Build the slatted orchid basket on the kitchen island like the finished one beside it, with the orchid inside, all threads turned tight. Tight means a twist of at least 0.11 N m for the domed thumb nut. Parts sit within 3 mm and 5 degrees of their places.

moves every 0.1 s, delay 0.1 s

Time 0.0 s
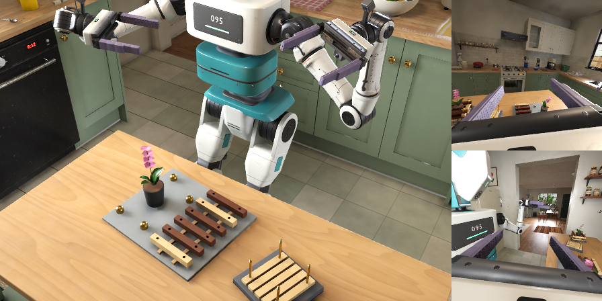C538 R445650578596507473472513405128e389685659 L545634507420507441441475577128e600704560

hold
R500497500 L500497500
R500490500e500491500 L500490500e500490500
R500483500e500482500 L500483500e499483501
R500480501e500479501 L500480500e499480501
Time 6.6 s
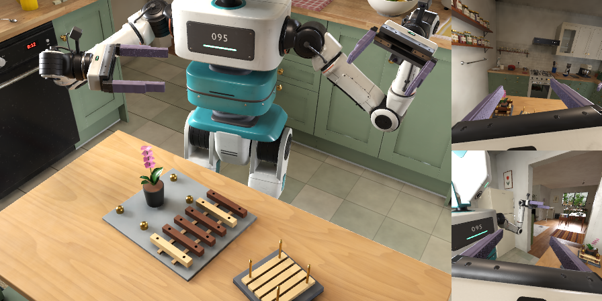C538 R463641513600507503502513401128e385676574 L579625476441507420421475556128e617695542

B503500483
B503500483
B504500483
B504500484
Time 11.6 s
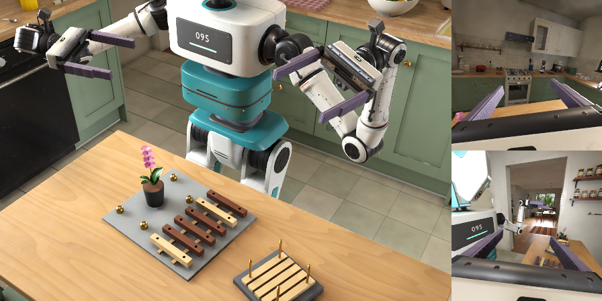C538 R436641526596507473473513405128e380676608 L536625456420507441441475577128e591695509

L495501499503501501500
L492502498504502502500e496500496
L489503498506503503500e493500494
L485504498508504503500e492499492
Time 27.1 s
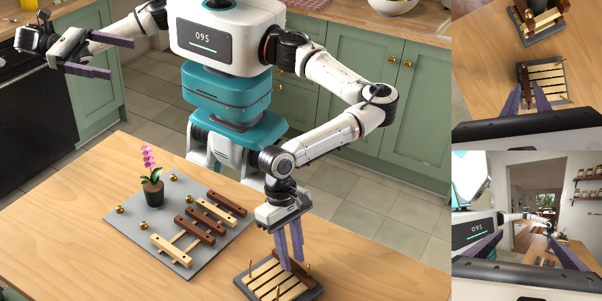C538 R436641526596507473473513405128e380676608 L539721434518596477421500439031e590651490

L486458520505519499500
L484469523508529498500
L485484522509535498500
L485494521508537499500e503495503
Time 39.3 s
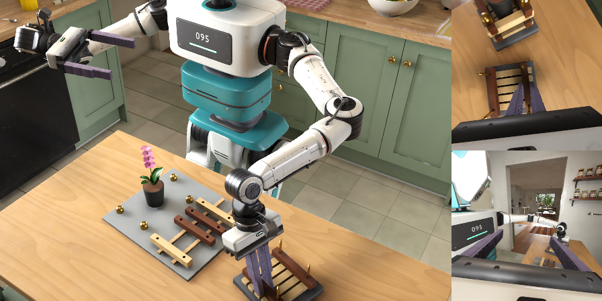C538 R436641526596507473473513405128e380676608 L522729418518596477421500438020e568655480

L500500500
L499496501
L498488503
L495475506e502487500
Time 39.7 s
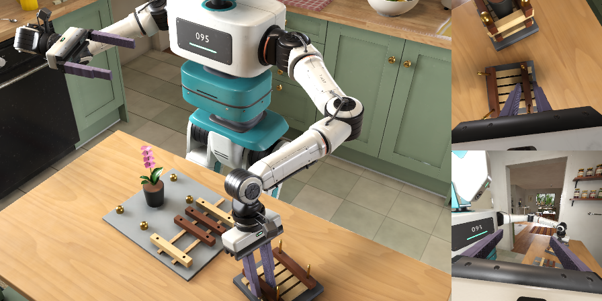C538 R436641526596507473473513405128e380676607 L522728418518596477421500438031e568655480

L492462509
L485456513499500502503
L473456518499499505500
L460466523498498508500
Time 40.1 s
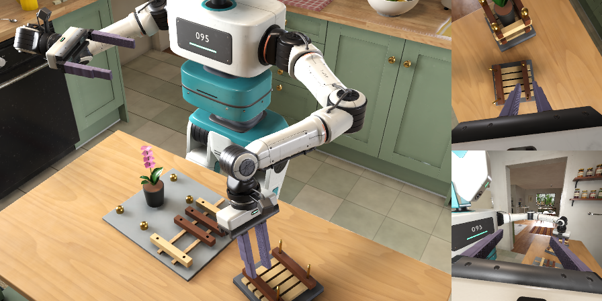C538 R436641526596507473473513405128e380676608 L516712423516596476421497438031e568648480

L449481526497496509500
L444494528498495508500
L442500528500495507500
L443502529501495503500
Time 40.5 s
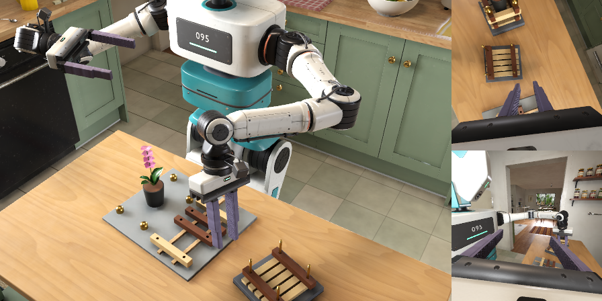C538 R436641526596507473473513405128e380676608 L494704434506596473426486434034e558647478

L445503529501494499500e448497497
L448505528501493494500e438494502
L452508526502493489500
L463516521502494487500
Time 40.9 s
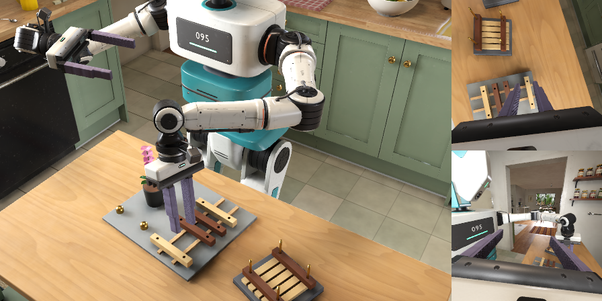C538 R436641526596507473473513405128e380676607 L471706446513596476433490427034e531646479

L479525512501496490500
L494527503500498494500
L502521497
L503513497
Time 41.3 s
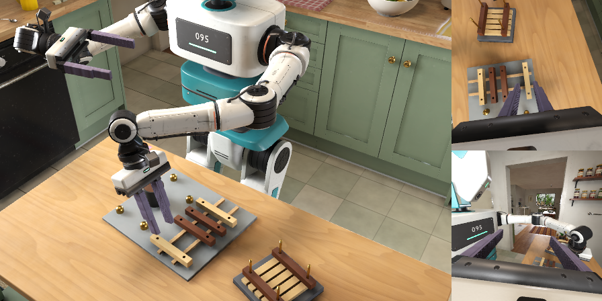C538 R436641526596507473473513405128e380676607 L463716451527594479436501423034e518650483

hold
L500501500
hold
hold
hold
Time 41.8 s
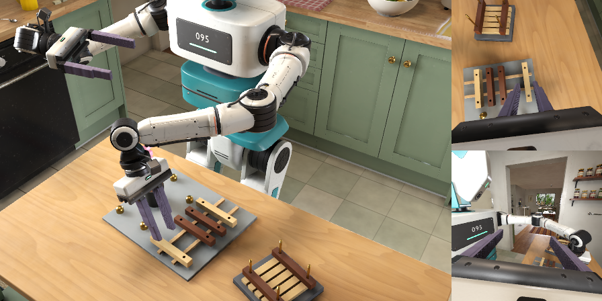C538 R436641526596507473473513405128e380676607 L464718450526594478436500423034e519651483

L501505499
L502510498
L504516497
L504519496
L505520496
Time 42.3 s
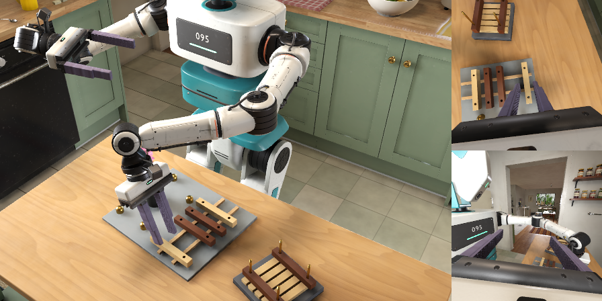C538 R436641526596507473473513405128e380676607 L465723449527594478436500423034e519654482

L504518496
L504514497
L503510498
hold
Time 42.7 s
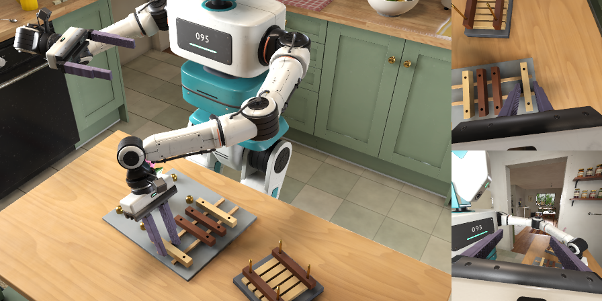C538 R436641526596507473473513405128e380676607 L466730448526594478436500423034e521657482

L500501499
L500500500500500500465
L500500500
hold
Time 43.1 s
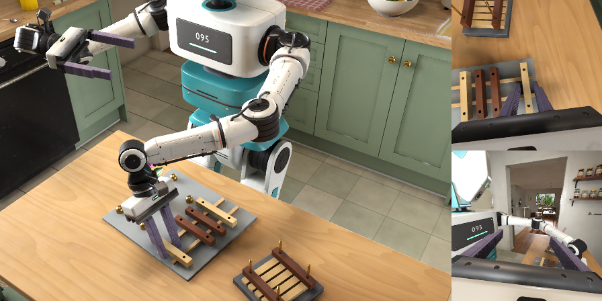C538 R436641526596507473473513405128e380676607 L467731447526594478436500423034e521657482

hold
hold
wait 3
L500492500
L500483500500501500500
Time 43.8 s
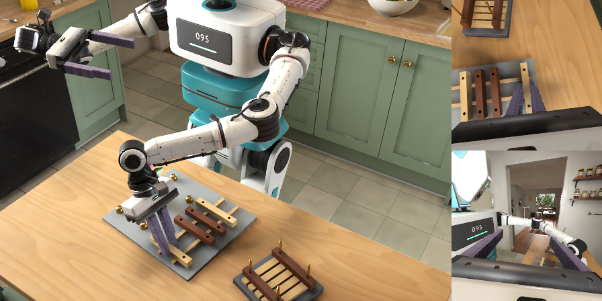C538 R436641526596507473473513405128e380676607 L467731447527594478436500423016e521657482

L504471499501504502500
L509464497502510504500
L519467494503520507500
L528475493503529508500
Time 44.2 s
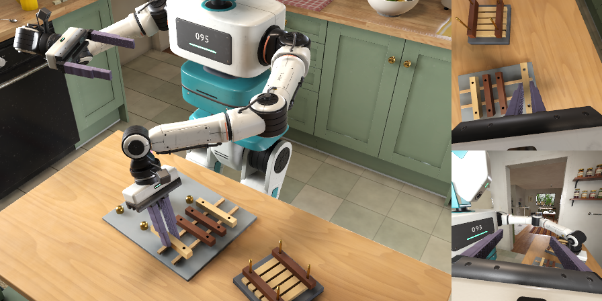C538 R436641526596507473473513405128e380676607 L469718446520595477427498431016e533650479

L535481491502534507500
L537485490501536504500
L539488490500537501500
L541488490499537498500
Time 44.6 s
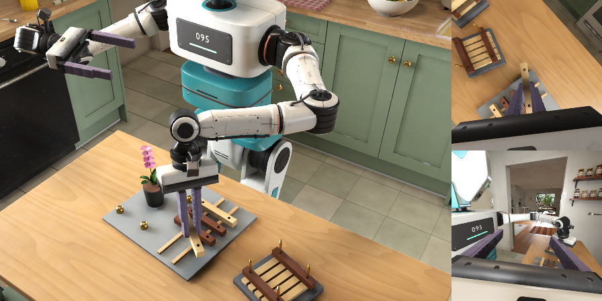C538 R436641526596507473473513405128e380676607 L485710443498597474403492476016e562649479

L542488490498536496500
L543489490497536496500
L543491490497537496500
L542492490497536497500
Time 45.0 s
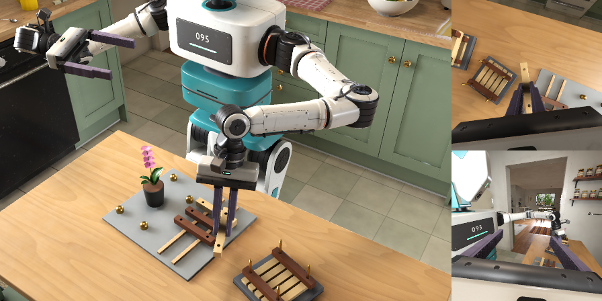C538 R436641526596507473473513405128e380676607 L501705439490596474403496523016e577648484

L539495491497534499500
L536500492496532501500
L528509494497525502500
L518517496498516502500
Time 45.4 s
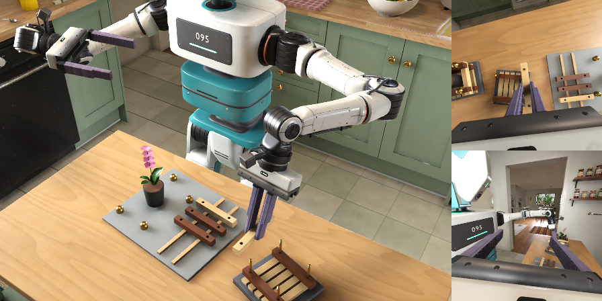C538 R436641526596507473473513405128e380676607 L520704435477595478430500571016e596650495

L509519498499509501500
L503515499
L500508500
hold
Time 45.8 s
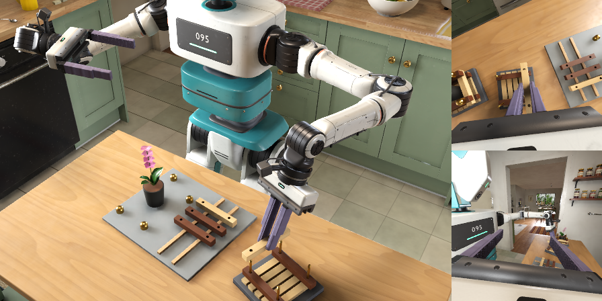C538 R436641526596507473473513405128e380676607 L523711434473594479438499579016e598651497

hold
hold
L500500500
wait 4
L500501500
L501502500
L501503500
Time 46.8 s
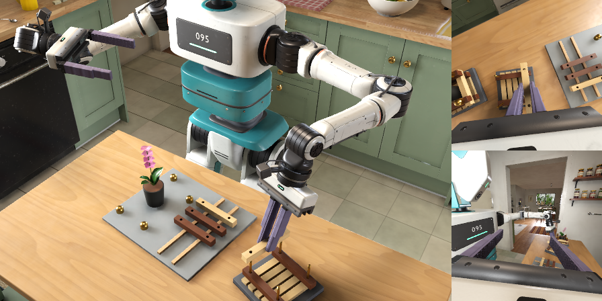C538 R436641526596507473473513405128e380676607 L523711434473594479438500579016e598651497

L500503500
L500503500
L500504500
L500505500
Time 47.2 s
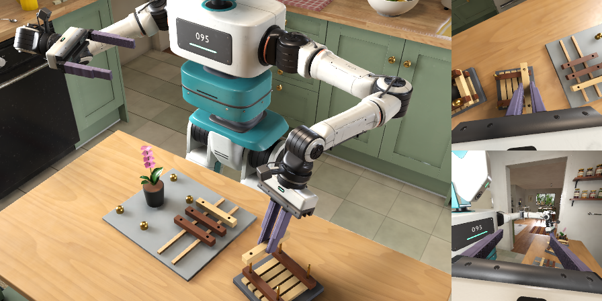C538 R436641526596507473473513405128e380676607 L523713434473594479438500579016e598652497

L500505500
L500505501
L500506501
L500506500
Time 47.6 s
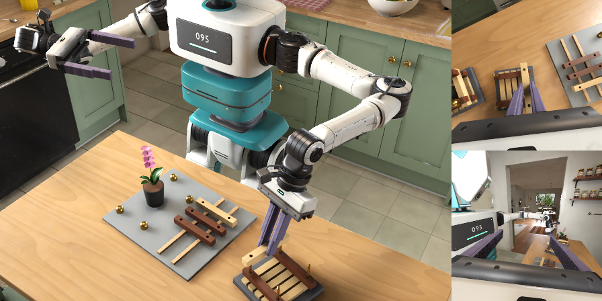C538 R436641526596507473473513405128e380676607 L523715434473594479438500579016e598652497

L500506500
L500506500
L500506500
L500505500
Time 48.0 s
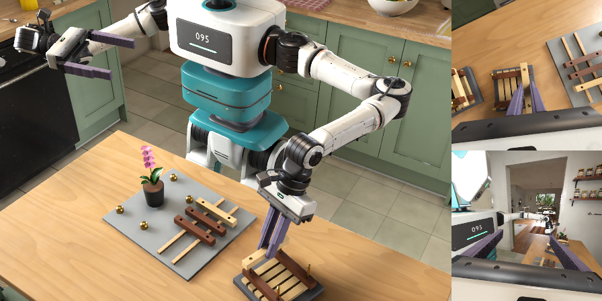C538 R436641526596507473473513405128e380676607 L523718434473594479438500579016e598652497

L500505500
L500506500
L500506500
L500505500
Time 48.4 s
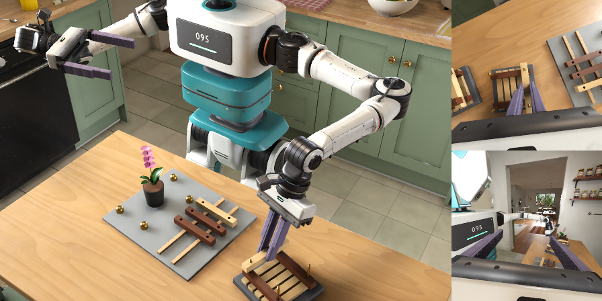C538 R436641526596507473473513405128e380676607 L523720434473594479438500579016e598653497

L500505500
L500506500e499498498
L500506500e499498499
L500505500e499499498
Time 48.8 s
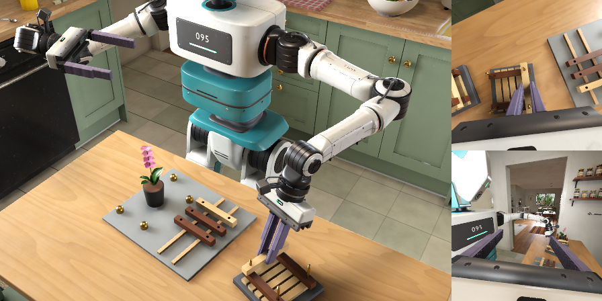C538 R436641526596507473473513405128e380676608 L523722434473594479438500579016e598653497

L500505500
L500503500
hold
hold
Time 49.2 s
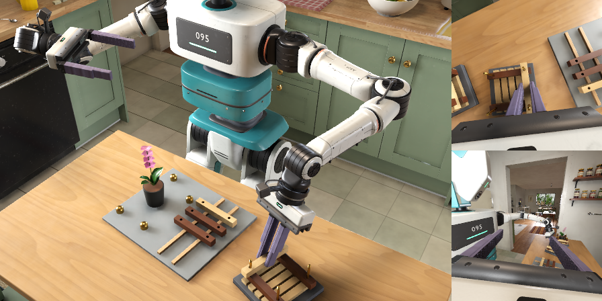C538 R436641526596507473473513405128e380676608 L523724434473594479438500579016e598652497

hold
L500501500500500499515
hold
hold
hold
